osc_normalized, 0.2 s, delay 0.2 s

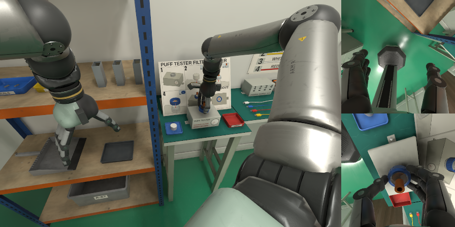R 456 -613 99, 0 0 -100, 72 -69 0, 47, tips 0 -31 145, 23 26 146, 0 35 147, -23 26 146. L 477 -89 237, 0 0 -100, 0 -100 0, 126, tips 0 76 145, 23 -74 147, 0 -74 147, -23 -74 147. Base. Camera 117 -61 567, 57 -52 -63, -68 -73 0

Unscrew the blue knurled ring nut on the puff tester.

[0.002, -0.007, 0.002, -0.006, 0.002, 0.660, 0.50, 0.000, 0.006, -0.002, 0.000, 0.000, 0.000, 0.000, -0.007, 0.000, 0.000, 0.000, 0.000, 0.000, 0.000, 0.000, 0.000, 0.000, 0.000, -1.00, 0.000, 0.000, 0.000, 0.000, 0.000, 0.000, 0.000, 0.000, 0.000, 0.000, 0.000, 0.000, 0.000, 0.000, 0.000]
